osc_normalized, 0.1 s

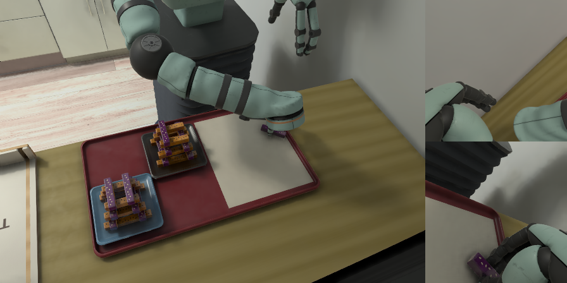R 468 7 868, 0 -1 -100, -70 71 0, 11, tips 13 26 104, 18 50 105, 4 50 105. L 489 -50 1186, 0 0 -100, -100 0 0, 81, tips 13 10 103, 18 -89 104, 3 -89 105. Camera 858 -378 1497, -53 28 -80, 42 91 5

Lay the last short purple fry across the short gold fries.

[0.000, 0.000, 0.000, 0.000, 0.000, 0.000, 1.00, 0.000, 0.000, 0.000, 0.000, 0.000, 0.000, 0.000, 0.000, 0.000, 0.000, 0.000, 0.000, 0.000, 0.000, 0.000, -1.00, 0.000, 0.000, 0.000, 0.000, 0.000, 0.000, 0.000, 0.000, 0.000]
